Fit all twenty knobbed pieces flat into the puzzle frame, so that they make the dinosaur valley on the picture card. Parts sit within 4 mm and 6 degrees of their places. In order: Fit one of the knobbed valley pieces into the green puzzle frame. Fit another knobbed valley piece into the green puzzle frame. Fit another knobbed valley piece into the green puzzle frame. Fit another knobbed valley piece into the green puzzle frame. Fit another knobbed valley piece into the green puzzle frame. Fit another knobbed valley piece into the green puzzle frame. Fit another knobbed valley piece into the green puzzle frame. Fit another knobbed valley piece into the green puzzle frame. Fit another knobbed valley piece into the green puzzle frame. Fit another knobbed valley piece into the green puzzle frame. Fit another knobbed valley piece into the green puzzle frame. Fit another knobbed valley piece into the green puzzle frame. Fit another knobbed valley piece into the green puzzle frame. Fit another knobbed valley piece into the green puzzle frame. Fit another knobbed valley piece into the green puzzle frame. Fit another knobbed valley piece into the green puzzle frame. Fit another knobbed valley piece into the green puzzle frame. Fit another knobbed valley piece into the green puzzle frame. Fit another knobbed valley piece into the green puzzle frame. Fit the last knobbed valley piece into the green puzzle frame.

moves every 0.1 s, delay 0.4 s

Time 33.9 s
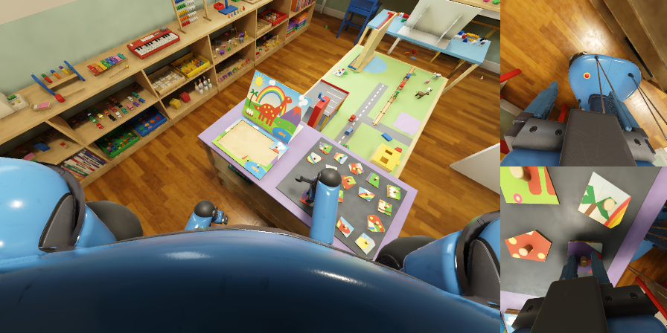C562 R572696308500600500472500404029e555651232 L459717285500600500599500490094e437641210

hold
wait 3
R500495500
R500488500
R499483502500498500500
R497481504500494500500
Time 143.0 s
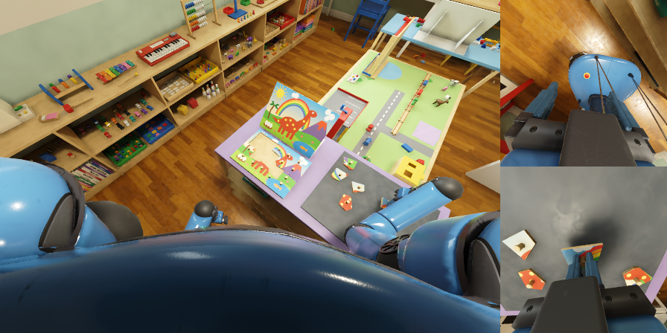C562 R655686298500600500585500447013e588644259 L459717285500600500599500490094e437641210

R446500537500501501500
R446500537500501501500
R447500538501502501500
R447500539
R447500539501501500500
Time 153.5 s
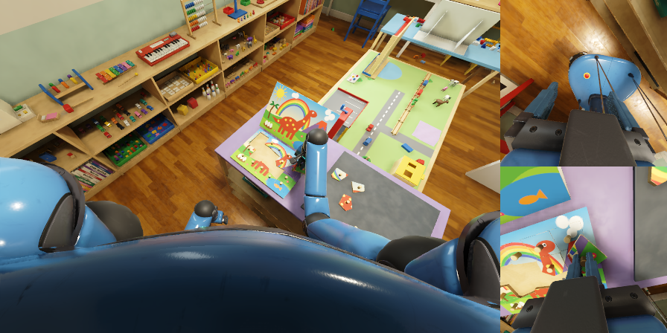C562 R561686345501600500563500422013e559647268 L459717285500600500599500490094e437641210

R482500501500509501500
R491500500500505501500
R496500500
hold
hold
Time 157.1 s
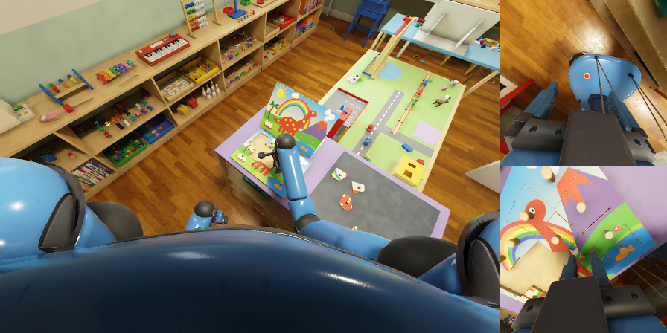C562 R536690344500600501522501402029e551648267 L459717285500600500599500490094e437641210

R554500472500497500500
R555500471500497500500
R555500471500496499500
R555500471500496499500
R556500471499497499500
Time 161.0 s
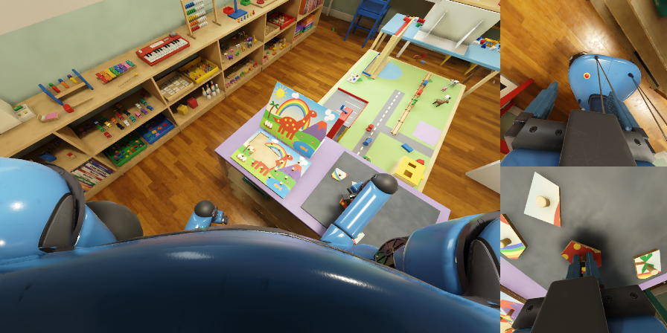C562 R616692302500600501539501408013e562651246 L459717285500600500599500490094e437641210

R452499531500479501500
R449500532501478501500
R448500532501477501500
R448500533500477501500
R449500532500477501500
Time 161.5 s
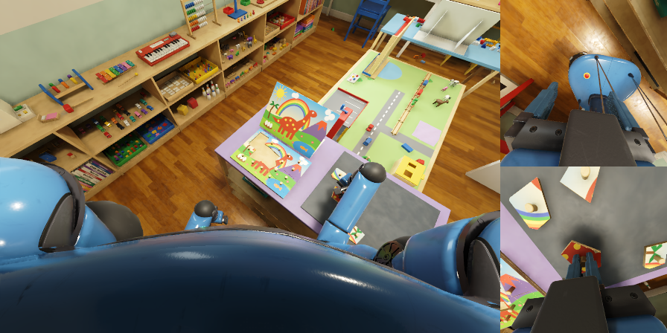C562 R602686311501600499557499418013e561651247 L459717285500600500599500490094e437641210

R449500532501477501500
R448500533501477501500
R448500533500477501500
R448500533500477501500
R449500533500478501500
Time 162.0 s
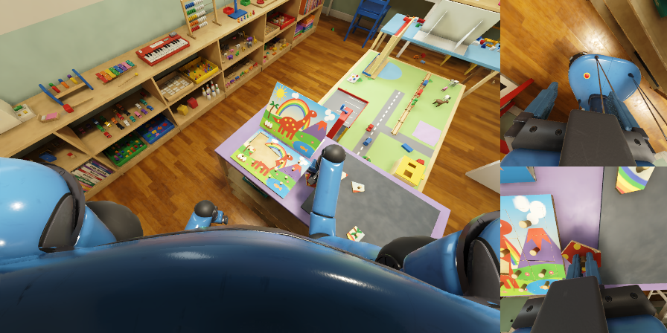C562 R573686329501600499587499450013e559651254 L459717285500600500599500490094e437641210

R450499532501478500500
R457499527501481500500
R466499521500485501500
R478499514500490501500
R487500509501494501500
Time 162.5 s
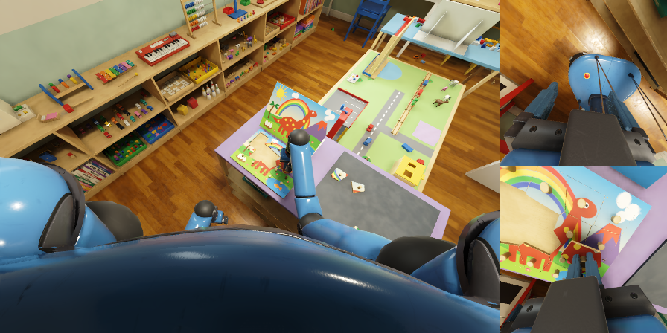C562 R544687347500600499600500492013e553647270 L459717285500600500599500490094e437641210

R494500504
R498499502500499500500
hold
hold
R500500500
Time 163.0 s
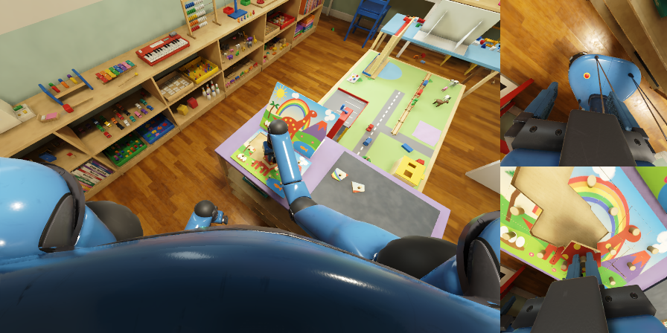C562 R528687357500600500599500517013e547642280 L459717285500600500599500490094e437641210

hold
R500501500
R500509500
R501517499
R501518499
R500514500
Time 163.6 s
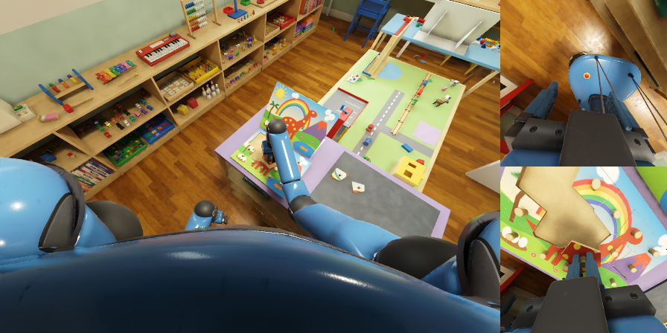C562 R527686357500600500598500518013e546642281 L459717285500600500599500490094e437641210

R500510499
R501506498
R501503498
R501502498
hold
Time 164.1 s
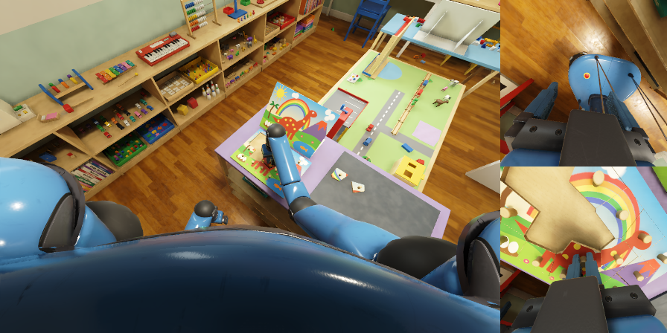C562 R527694357500600500598500518013e547642280 L459717285500600500599500490094e437641210

hold
hold
hold
hold
R500500499
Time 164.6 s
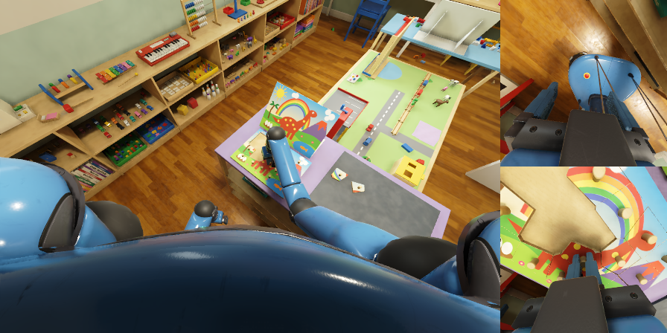C562 R528696356500600500598500518013e547643279 L459717285500600500599500490094e437641210

hold
hold
R500500499500500500516
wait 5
R500495500
R500486500
R502482499
R507484495
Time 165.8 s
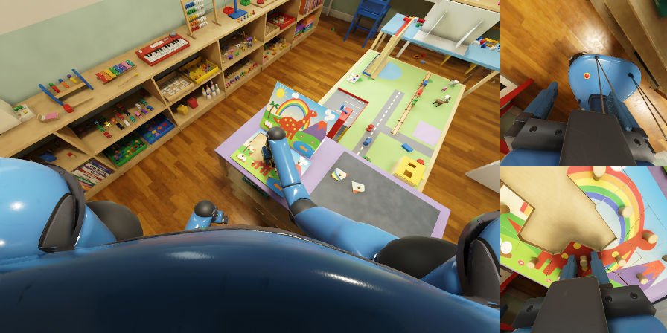C562 R528696356500600500598500518029e547643279 L459717285500600500599500490094e437641210

R515490489500499500500
R525496482500498500500
R535499475500498500500
R544500468499497500500
R549500464499497500500
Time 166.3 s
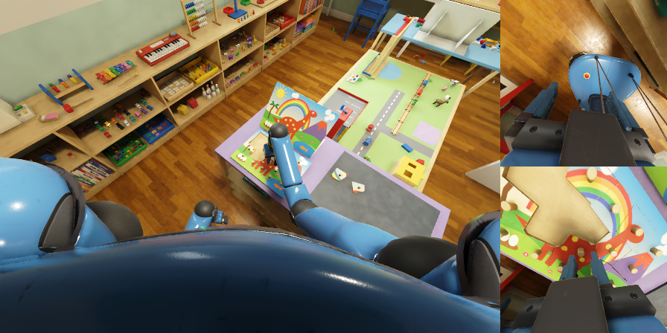C562 R530689355500600500598500518029e548643278 L459717285500600500599500490094e437641210

R551500463500497500500
R551501464500497499500
R551501464499497499500
R551500463499497499500
R551500463500497499500
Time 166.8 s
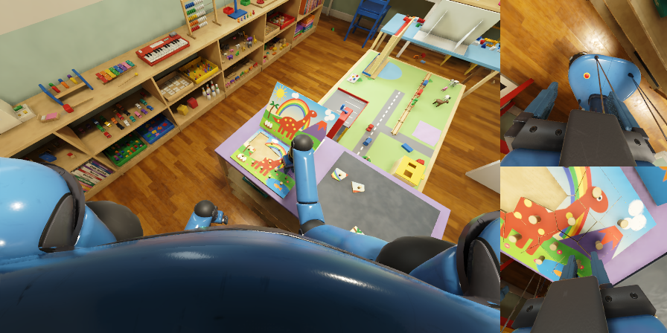C562 R553689338499600500597501523029e555649263 L459717285500600500599500490094e437641210

R551500464500497499500
R551500464500496499500
R551500463499496499500
R551500464499497499500
R551501464499497499500
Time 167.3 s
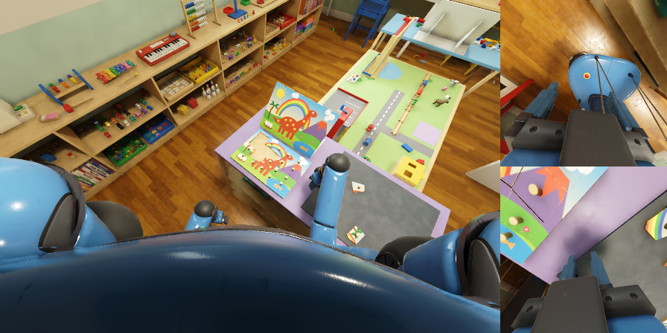C562 R581689318499600500596501529029e558652246 L459717285500600500599500490094e437641210

R552501463499497499500
R552500463499497499500
R552500464500497499500
R552500464500497499500
R552500463499497499500
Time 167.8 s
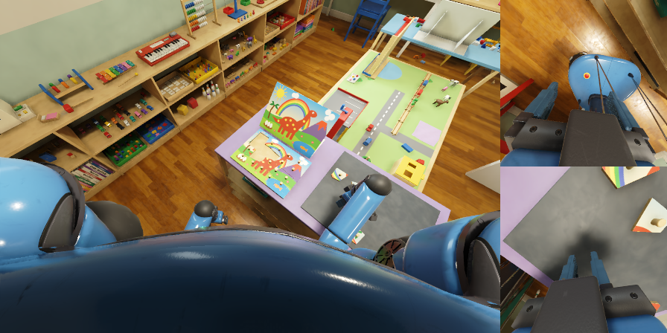C562 R609689298499600500594501535029e557652241 L459717285500600500599500490094e437641210

R553500463499497499500
R553499463499497499500
R552499463499497499500
R552500464499497499500
R547500467499497499500
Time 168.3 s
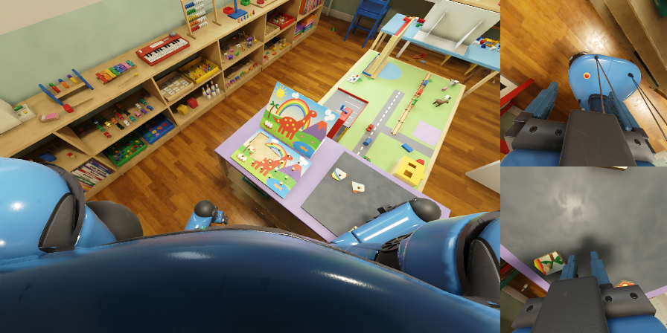C562 R637689278499600501591500541029e566651245 L459717285500600500599500490094e437641210

R538499474499497499500
R526499482
R516499489
R508499495
hold
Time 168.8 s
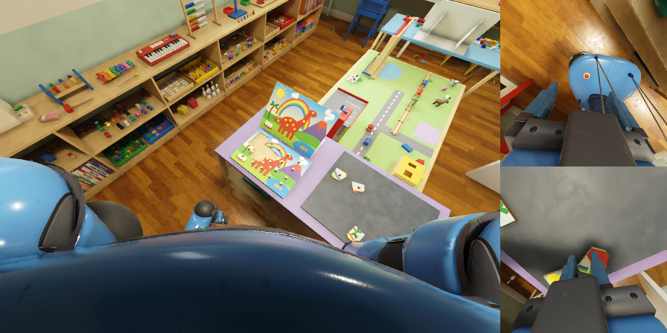C562 R664689258499600500589500546029e585647246 L459716285500600500599500490094e437641210

R501499500
hold
hold
hold
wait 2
R500500501
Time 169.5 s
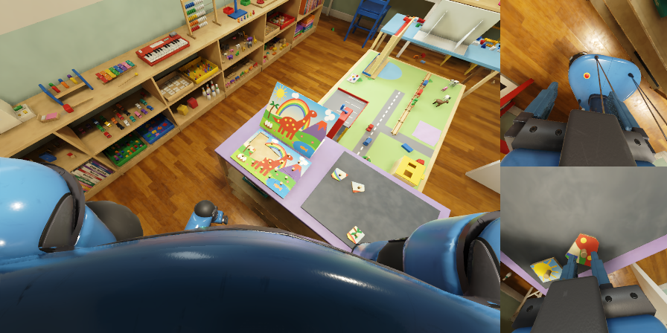C562 R670689254500600500588500547029e592645245 L459717285500600500599500490094e437641210

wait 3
R500508500
R499516500
R499516500
R500511500
R500506500
hold
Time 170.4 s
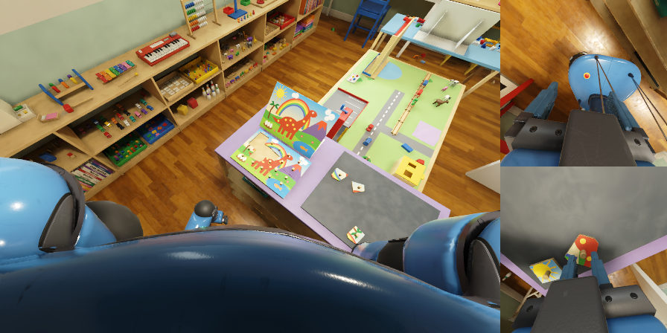C562 R670690255500600500588500547029e592645245 L459717285500600500599500490094e437641210

hold
R500500500501500500472
hold
hold
hold
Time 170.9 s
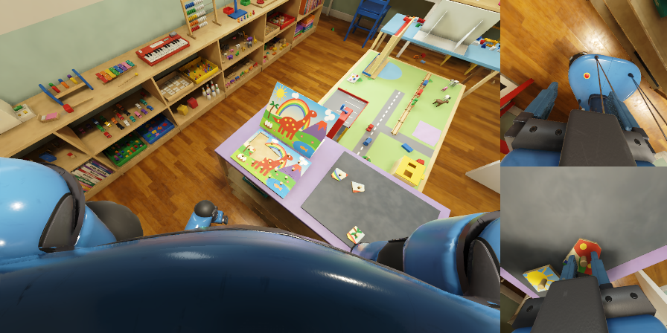C562 R670695255500600500588500547029e591645245 L459717285500600500599500490094e437641210

hold
hold
R499498500
R500491500
R499485501
R495482503500501500500
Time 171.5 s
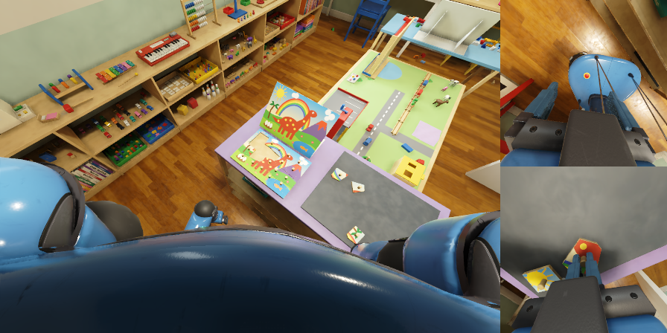C562 R670696255500600500588500547013e591645245 L459717285500600500599500490094e437641210

R490483507500504500500
R480488515500509500500
R469493523500513501500
R459497530500516501500
R452499535500519500500
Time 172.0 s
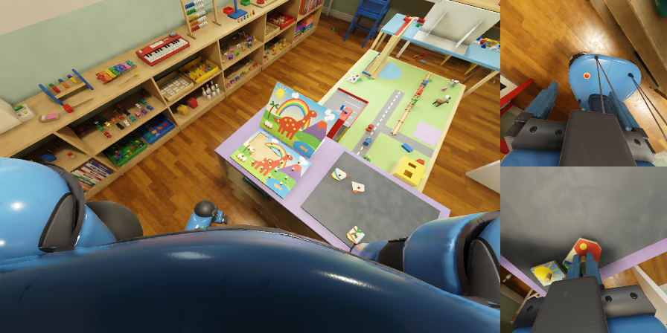C562 R668689256500600500589499545013e590645245 L459717285500600500599500490094e437641210

R449500537500521500500
R449500537500522501500
R449501537501522501500
R449501537501521501500
R449500537501521501500
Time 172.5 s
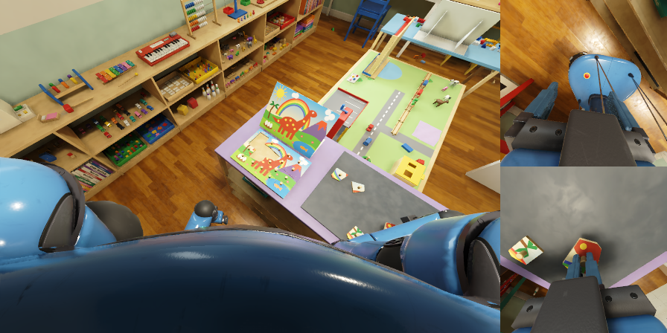C562 R647686271501600500599499517013e576649247 L459717285500600500599500490094e437641210

R449500538501521501500
R448500538501521501500
R448500537501522501500
R449501538501522501500
R449500538501521501500
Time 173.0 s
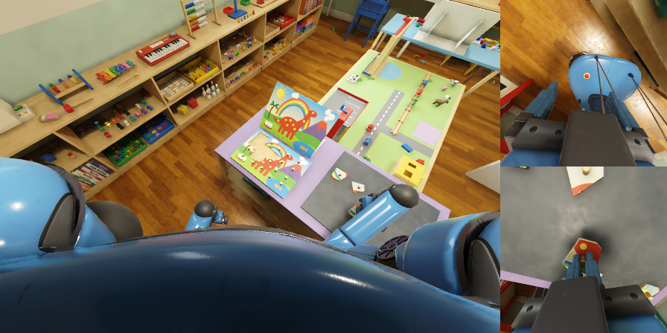C562 R619686291501600500597499476013e561652244 L459717285500600500599500490094e437641210

R449500538500521501500
R449500539500521501500
R448500539501522501500
R448500538501522501500
R448500538501521501500
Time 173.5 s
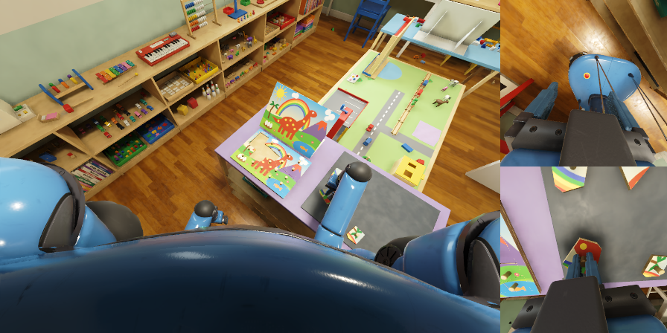C562 R590686312501600500579499439013e557652242 L459717285500600500599500490094e437641210

R448499539501521501500
R448499539501521501500
R448500539501521501500
R448500539500522501500
R448499539500522501500
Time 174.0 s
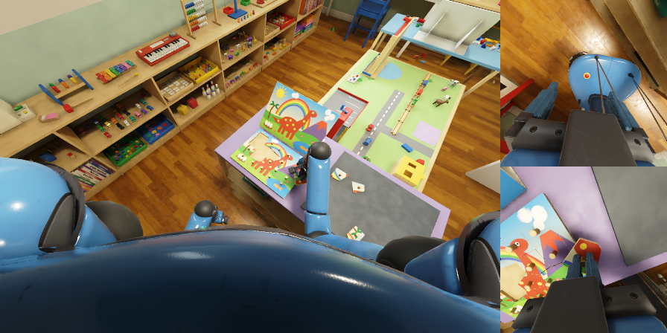C562 R561686333501600500548499412013e558651254 L459717285500600500599500490094e437641210

R449499538501521500500
R450499537501520500500
R457499532501518501500
R466499526501514501500
R477499518501509501500
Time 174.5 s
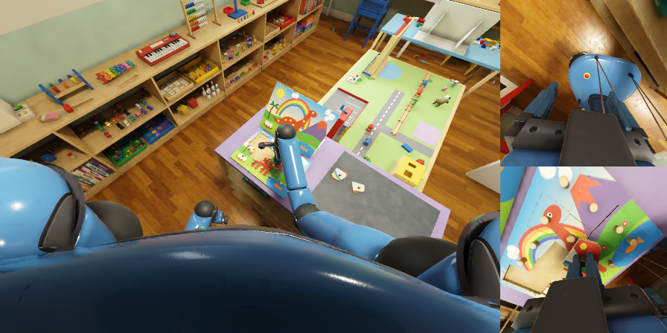C562 R533687353500600499508499400013e550645275 L459717285500600500599500490094e437641210

R487498511501506501500
R494499505
R497500502500501500500
hold
R500499501
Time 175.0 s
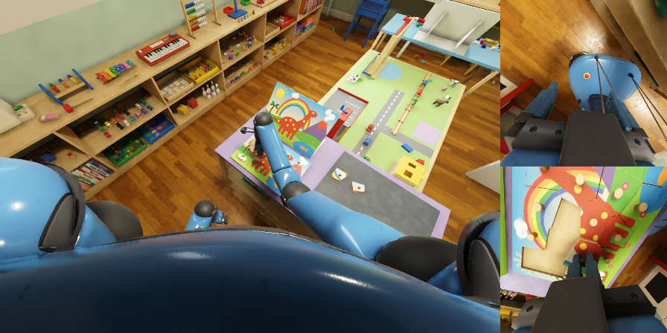C562 R514687367500600500481500402013e540635291 L459717285500600500599500490094e437641210

hold
hold
R499509500
R499518500
R499518500
R500514500
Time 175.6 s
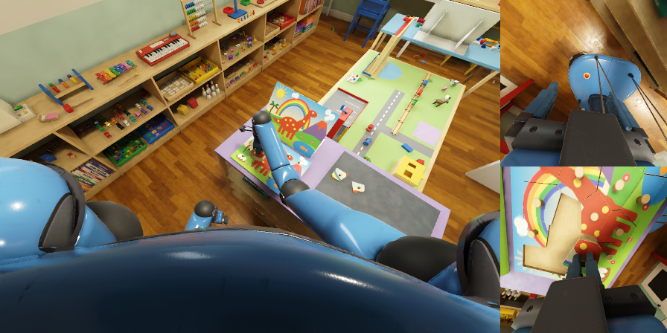C562 R513686368500600500480500402013e539633293 L459717285500600500599500490094e437641210

R499510499
R499506499
R499503499
R499502499
hold
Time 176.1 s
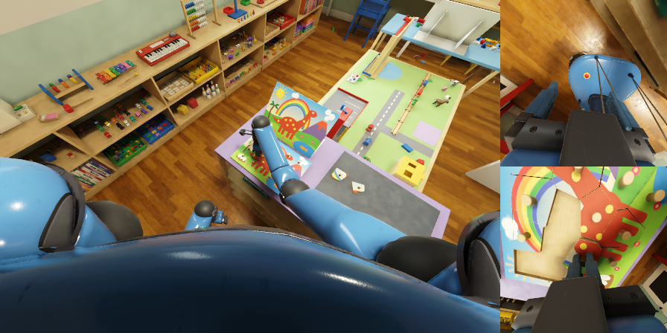C562 R512694368500600500480500402013e539633293 L459717285500600500599500490094e437641210

hold
hold
R499500499500500500516
hold
hold
